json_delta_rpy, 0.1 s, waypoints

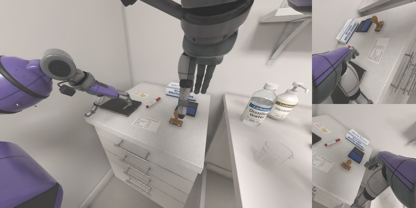R 415 65 1104, 0 0 -100, 100 0 0, 96, tips 15 -12 123, 21 106 124, 4 106 125, -13 107 122. L 435 366 961, 3 16 -99, -88 47 5, 96, tips 15 36 106, 21 -130 107, 4 -130 108, -13 -131 105. Camera 196 40 1217, 76 37 -53, 44 -90 0

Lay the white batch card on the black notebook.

{"right": {"position": {"x": 0.1, "y": -0.1, "z": 0.0}}, "left": {"position": {"x": 7.6, "y": -11.7, "z": -14.6}, "rotation": {"roll": 1.1, "pitch": 0.0, "yaw": -4.6}, "thumb": {"thumb_x": 0.3, "thumb_y": 0.0, "thumb_z": 0.2}, "index": {"index_x": -0.1, "index_y": 0.2, "index_z": 0.1}, "middle": {"middle_x": 0.1, "middle_y": -0.1, "middle_z": -0.2}, "ring": {"ring_x": 0.1, "ring_y": 0.0, "ring_z": 0.0}}}
